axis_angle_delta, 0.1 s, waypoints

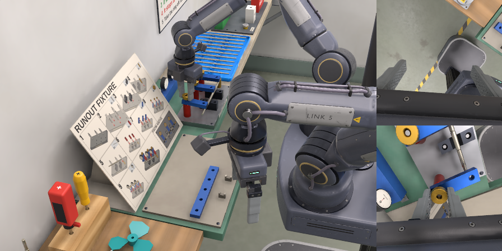R 522 -210 902, 0 0 -100, -94 35 0, 26. L 210 414 1110, 0 0 -100, 42 -91 0, 110. Base. Camera 102 1078 1775, 25 -76 -59, -96 -28 -4

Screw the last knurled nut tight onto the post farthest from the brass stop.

right position: -0.1 0.1 0.1; rotation: -0.05 0.13 0.99 0.7; gripper: 3.7
left position: 0.0 0.0 0.0; rotation: -0.47 0.19 -0.86 0.7
base: 0.0 0.0 0.0
